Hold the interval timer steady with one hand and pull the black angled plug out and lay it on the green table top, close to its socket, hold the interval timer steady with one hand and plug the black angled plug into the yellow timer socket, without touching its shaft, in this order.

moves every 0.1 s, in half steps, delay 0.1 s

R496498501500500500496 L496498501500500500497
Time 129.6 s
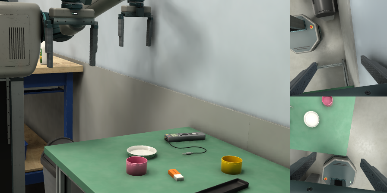C512 R446547579500600500414500449128e363492564 L492543728500600500586500551128e483479645

R498502501 L498500488500502500500
R500508500500498500496 L500502468500508500497
R503514501500496500500 L502506449499520503500
R503518501500492500496 L503508435499534503496
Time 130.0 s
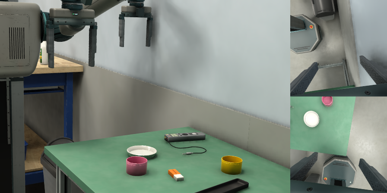C512 R446548579500600500414500449121e363493564 L493543726500600500587500549122e482479643

R503520501500486500500 L501508428498556505500
R503520501502480499496 L502510425496578506497
R503522503502476499500 L500510420494598508500e421482447
R503522501502474499496 L500512413492612509497e414474451
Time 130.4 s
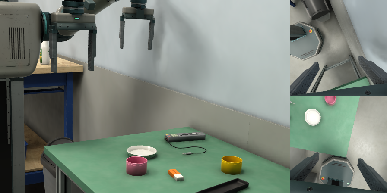C512 R447551579500600500418500443113e364495564 L494545714497600499598503520115e474481635

R503526503500472500500 L499514405491620510500e409472455
R504528501500470500496 L497516399488624508497
R505530502500470500500 L497518391486626509500
R505532502502470499496 L495520386482626508496
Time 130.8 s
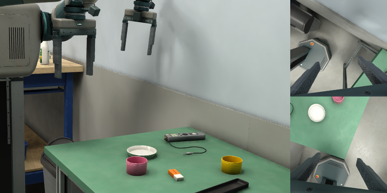C512 R448555579499600501428500431105e365498563 L494548700490600499590508457109e461476628

R504536501501470497500 L494524377482626508500
R504538501501470497496 L492528372477624508497e417484473
R504538501501470497500 L490530364477624508500e420488477
R505540502502470499496 L486532361475624506497
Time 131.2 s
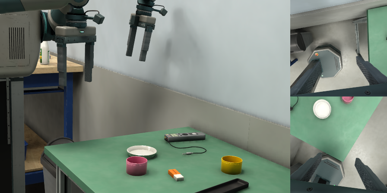C512 R450561579500600502440501420097e366502563 L494552681484599498542505410102e447474623

R505542502502470499500 L485536357473624507500
R505542502500470500497 L482540354468624507497
R504544501502470499500 L478544353467624507500
R505544502502470499496 L473546353467622507497e456500490
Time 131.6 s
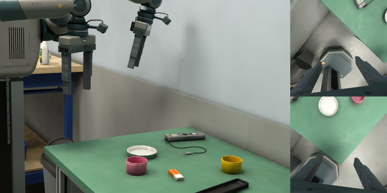C512 R451568580499600503454502411090e368507563 L492558659478597497477492403096e436473620

R505544502501470497500 L470546356464622506500e464500493
R503544503501470497496 L467548359462620507496e479480507
R503542503499470498500 L464550364460620505500e491478511
R503540503500470500496 L461552367458620506497e501484508
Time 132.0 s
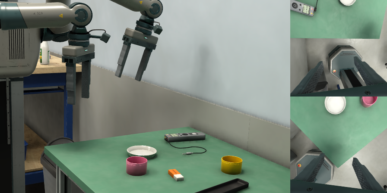C512 R452575580500600503469503405082e368512562 L488566636472596497423475441089e429472618

R503540503500470500500 L459552374455620505500
R503538501502470499496 L459552381453618505497
R503536501501470497500 L458550390451618506500
R503534501501470497496 L459548400451616504497
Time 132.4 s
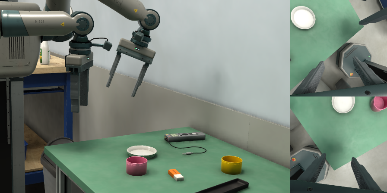C512 R453581580499600504483503402074e369516563 L482573619467594496406466497083e429470619

R503532501501470497500 L458546409449616505500
R501530502502470499496e508518504 L458544415446616504496
R501528502502472499500 L458542421446612504500
R501524502501474497496 L460540427448604503497
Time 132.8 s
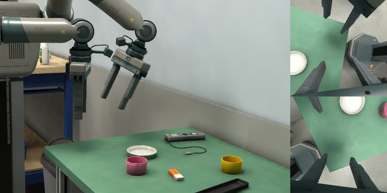C512 R453587580499600505501505400066e370520563 L475582602460591494431474568076e432472619

R501522502501476497500 L461538435454588503500
R499522503501480497496 L463536441460572501497e516532490
R498520501500486500500 L465534446471552501500e501540485
R498520501500490500500 L465534448481536500500e490546478
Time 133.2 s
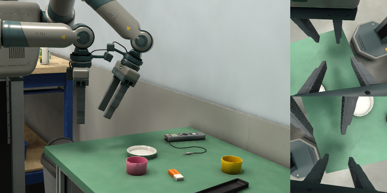C512 R454591580500600505514505401058e370522563 L470588591456589493472494596070e436474618

R500514500 L471526459489520499500e489538480
L481516475e493526486
hold
hold
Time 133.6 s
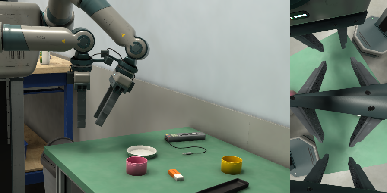C512 R454593580499600505517506402058e370524563 L466592585455589493483499599070e434479615

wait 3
R496498501
R495496504 L497496503
hold
hold
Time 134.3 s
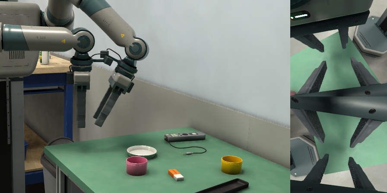C512 R454593580499600505517505402058e370524563 L466592585455589493483500599070e433480615

hold
R498498501
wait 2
B500501500
B502505503
B503510506
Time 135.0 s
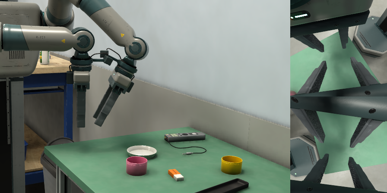C512 R454593580499600505517505402058e370524563 L466592585455589493483500599070e433480615

B503510506
hold
B501502501
B501502501
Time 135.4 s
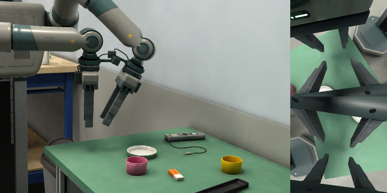C512 R459593583499600505518505402058e375524564 L472593588455589492482500598070e437480617

B501503501
B501504502
B501505503
B502506503
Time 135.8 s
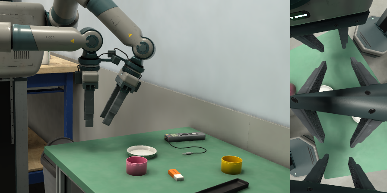C512 R460593583499600505519505402058e377524564 L472592588455589492481500598070e439480618

B502507503
B502508504
B503508505
B503509505
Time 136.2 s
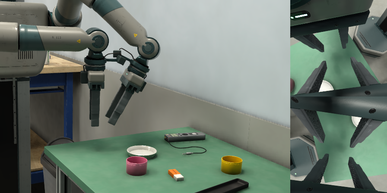C512 R464593585499600505520505402058e381524565 L476592590455589491480500598070e442480619

B503509505
B503510505
B503510506
B503511506
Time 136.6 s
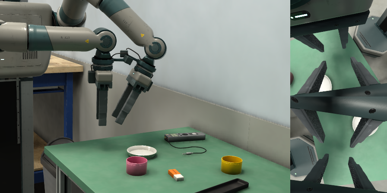C512 R470593588499600505521505402058e387524566 L482592593455589491479500598070e447480621

B503511506
B504511506
B504511506
B503511506
